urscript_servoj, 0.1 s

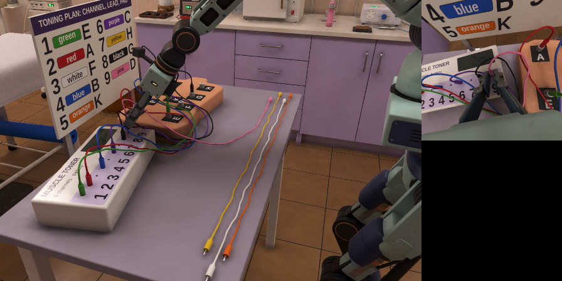R joints -21 51 0 83 -10 11 13, 721 260 114, 55 18 -82, 30 -95 0, 10. Torso joints 386. Base. Camera 133 965 549, 38 -78 -49, -90 -44 -1
servoj([-0.3741, 0.8893, -0.0016, 1.4470, -0.1753, 0.1971, 0.2273])
rq_move(236)
set_torso([0.386])
set_base([0.000, 0.000, 0.0000])

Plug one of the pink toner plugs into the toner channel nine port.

servoj([-0.3774, 0.9108, -0.0064, 1.4406, -0.1749, 0.1828, 0.2295])
rq_move(255)
